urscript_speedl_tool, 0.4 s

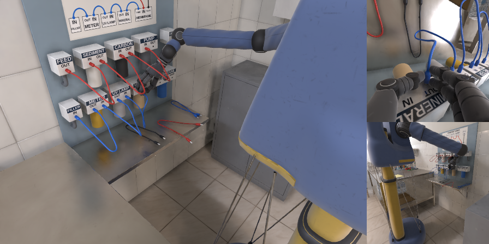R -200 656 1221, -55 79 -25, -48 -55 -68, 7, tips 0 -17 176, 15 12 178, -15 13 178. Base. Camera 1644, 3 57 82, 100 -4 0

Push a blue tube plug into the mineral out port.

speedl(in_tool([0.000, 0.000, 0.000, 0.00, 0.00, 0.00]), a=5)
rq_move(211)
set_thumb([0.000, -0.043, 0.012])
set_index([0.000, 0.045, 0.007])
set_middle([0.000, 0.045, 0.007])
set_base([0.000, 0.000, 0.000])
